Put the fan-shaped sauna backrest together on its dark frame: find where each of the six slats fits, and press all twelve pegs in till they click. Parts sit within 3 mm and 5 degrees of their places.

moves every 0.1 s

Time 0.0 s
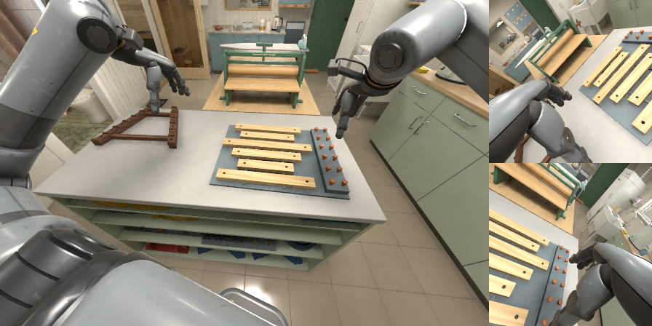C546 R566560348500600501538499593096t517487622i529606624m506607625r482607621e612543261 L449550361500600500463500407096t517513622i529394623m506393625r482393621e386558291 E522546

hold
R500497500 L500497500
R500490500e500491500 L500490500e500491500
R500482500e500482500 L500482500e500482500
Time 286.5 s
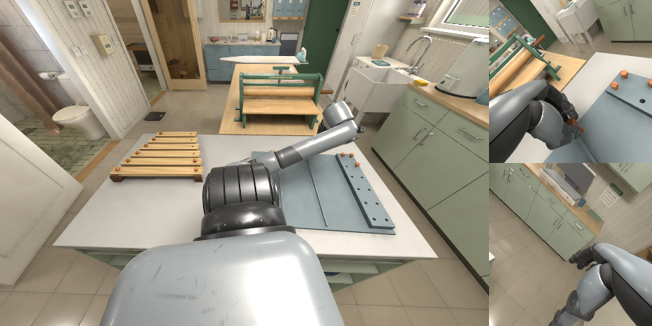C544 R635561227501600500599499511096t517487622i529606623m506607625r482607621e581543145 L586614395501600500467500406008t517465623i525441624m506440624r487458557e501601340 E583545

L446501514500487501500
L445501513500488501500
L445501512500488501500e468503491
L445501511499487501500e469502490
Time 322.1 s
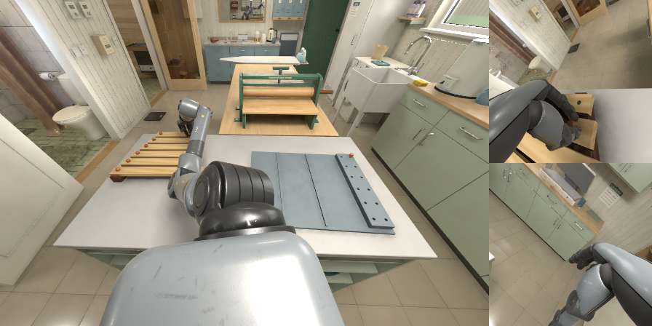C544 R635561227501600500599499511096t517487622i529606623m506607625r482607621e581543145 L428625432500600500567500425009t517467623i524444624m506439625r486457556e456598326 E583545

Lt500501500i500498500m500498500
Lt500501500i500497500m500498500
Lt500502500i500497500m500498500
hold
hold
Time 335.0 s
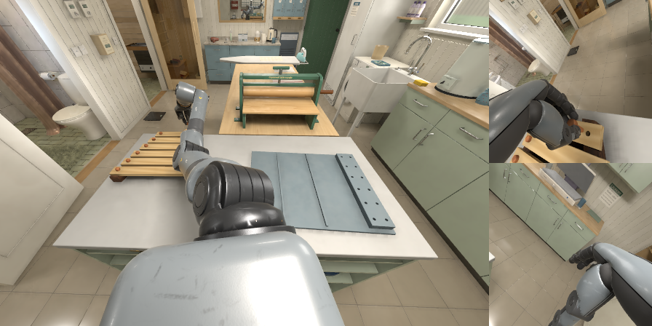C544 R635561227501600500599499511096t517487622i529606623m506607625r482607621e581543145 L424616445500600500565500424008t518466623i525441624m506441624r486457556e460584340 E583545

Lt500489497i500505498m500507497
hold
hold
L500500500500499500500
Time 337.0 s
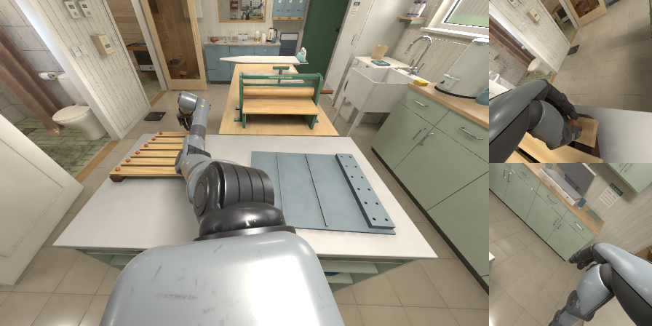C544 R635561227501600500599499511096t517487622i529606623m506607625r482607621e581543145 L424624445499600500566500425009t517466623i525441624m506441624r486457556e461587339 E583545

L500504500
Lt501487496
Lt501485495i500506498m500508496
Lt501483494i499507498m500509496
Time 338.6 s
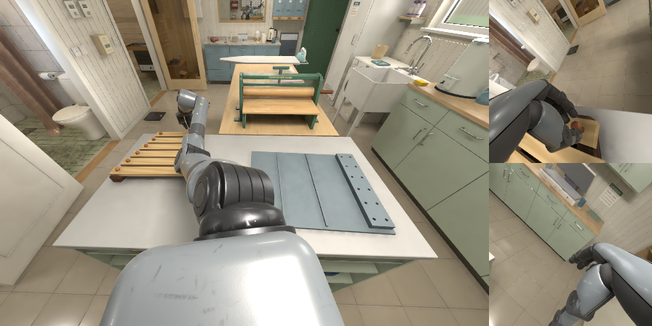C544 R635561227501600500599499511096t517487622i529606623m506607625r482607621e581543145 L424621445500600500566500425018t517471623i525436625m506436625r487460564e461586339 E583545

L502489502i500504500
L501495502i499506500m500505500
Lt500497500m500505500
Lt500497500i500505500m500505500
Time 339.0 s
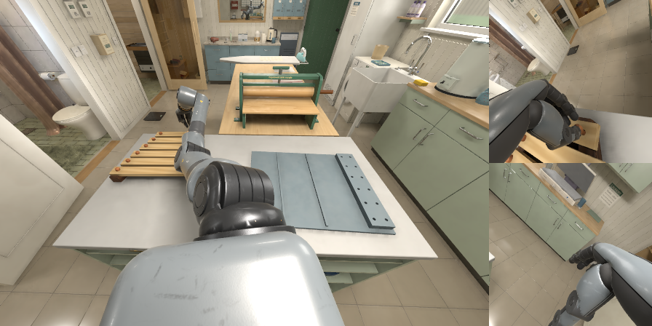C544 R635561227501600500599499511096t517487622i529606623m506607625r482607621e581543145 L425620446500600500566500425008t517467623i524442625m506443625r487460566e461585340 E583545

Lt499497501i499506500m500505500
L500501500t499497501i499506500m500505500
L500502500t500496500
L500505500t500494500
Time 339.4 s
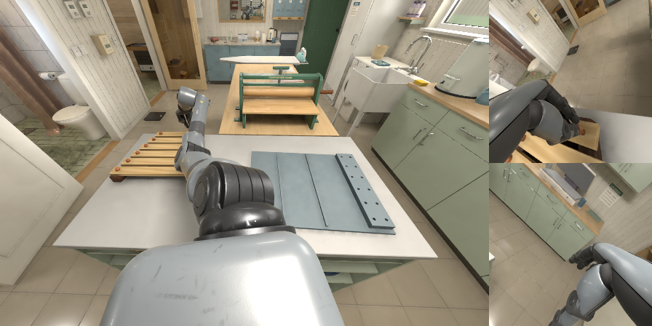C544 R635561227501600500599499511096t517487622i529606623m506607625r482607621e581543145 L425620446500600500566500425000t517463624i524448625m506448625r487460566e461585340 E583545

L500509500t500496499i500502499m500502499
L500511500t501490497i500505498m500505498r500499498
L500512499t502486495i499507497m500505498r500500497
L500514499t501492497i499506498m500502499
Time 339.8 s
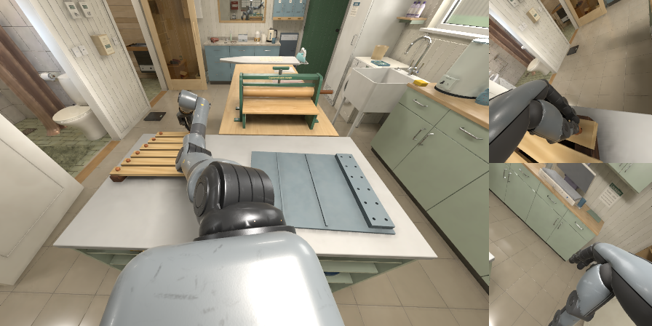C544 R635561227501600500599499511096t517487622i529606623m506607625r482607621e581543146 L425624446500600500566500425000t517459623i524449625m506452623r487460564e462586340 E583545

L500515500t501494498i500505499m500501500r500500497
L500518500
L499521500
L499521501
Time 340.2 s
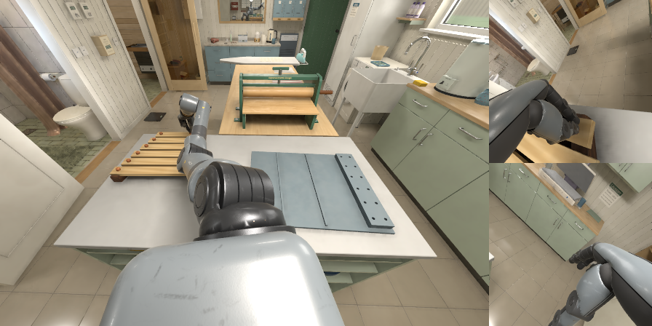C544 R635561227501600501599499511096t517487622i529606623m506607625r482607621e581543146 L425627447500600501566501425000t517460623i524450625m506453622r487459562e462587341 E583545

L499519501
L499516500
hold
Lt501491497i500504498m500500501
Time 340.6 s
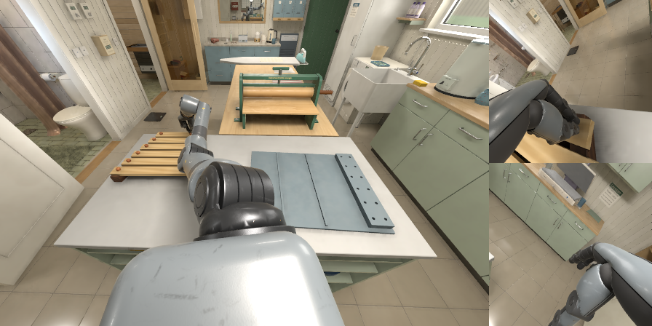C544 R635561227501600501599499511096t517487622i529606623m506607625r482607621e581543146 L425628447499600501566501424000t516461624i524451625m506453622r487459562e463587341 E583545

Lt501490497i500505498m500501501r500499499
L500514499t501489497
L500504499t501493498i500501500m500497502
L499489499t501505499i501488502m500486503r500501503
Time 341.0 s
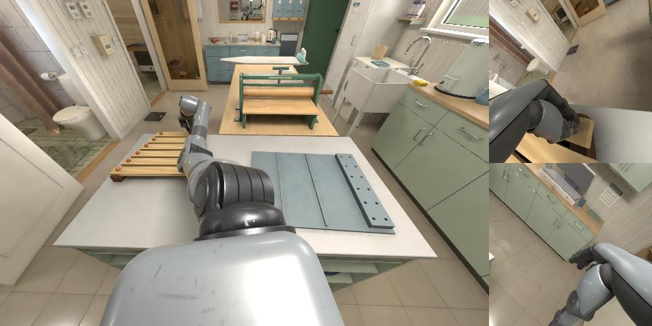C544 R635561227501600500599499511096t517487622i529606623m506607625r482607621e581543146 L425627446500600500566500425000t517460623i524449625m506451623r487459561e463587340 E583545

L501474495t500517500i502480500m500476502r500501505
L505461487500500499500t500520500i502484499m500481500r500501505
L510462475i501485498m500486500
L515466466t500507500
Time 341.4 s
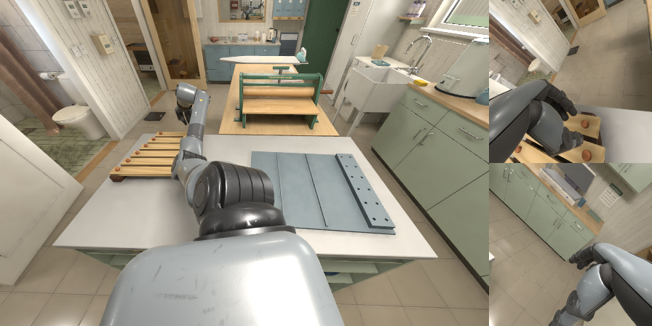C544 R635561227501600500599499511096t517487622i529606623m506607625r482607621e581543145 L428612439501600500566500425032t517478623i526430625m506429624r487460566e459589336 E583545

L518471462e490518476
L519475460
L518479461
L517481465498500499500
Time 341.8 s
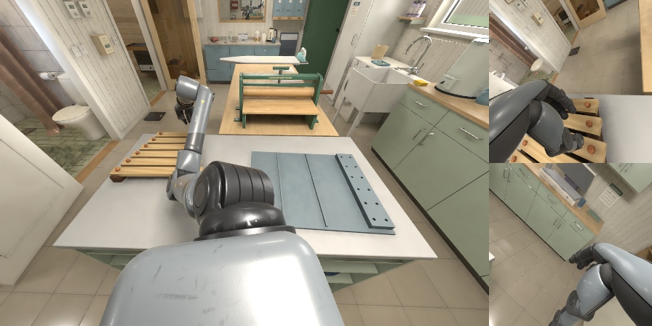C544 R635561227501600500599499511096t517487622i529606623m506607625r482607621e581543145 L436602422501600501566500425036t517480623i526427625m506427624r487460566e456598325 E583545

L513484473
L509489482
L505495490
hold
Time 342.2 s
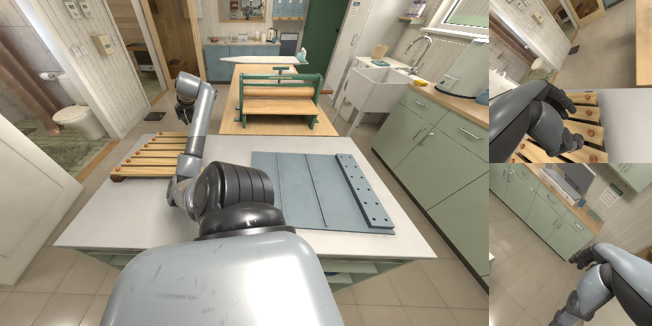C544 R635561227501600500599499511096t517487622i529606623m506607625r482607621e581543145 L439598415501600500566499425036t517480623i526427625m506427624r487460566e456601322 E583545

hold
hold
hold
hold
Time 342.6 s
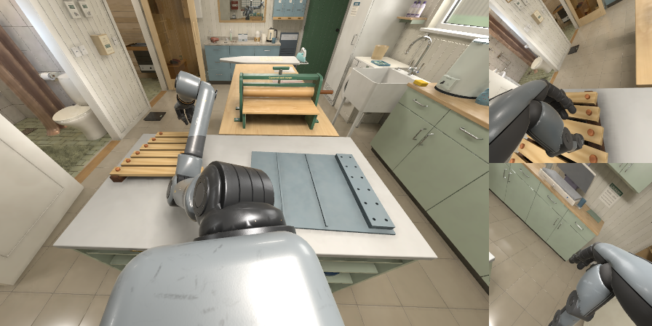C544 R635561227501600500599499511096t517487622i529606623m506607625r482607621e581543145 L439598415501600499566498425036t517480623i526427625m506427624r487460566e456601322 E583545

hold
hold
hold
hold
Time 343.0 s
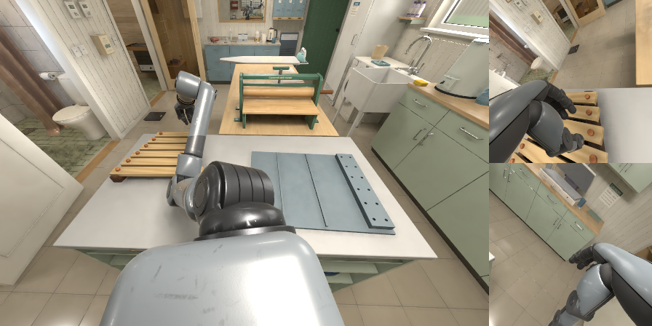C544 R635561227501600500599499511096t517487622i529606623m506607625r482607621e581543145 L439598415501600499566498425036t517480623i526427625m506427624r487460566e456601322 E583545

done
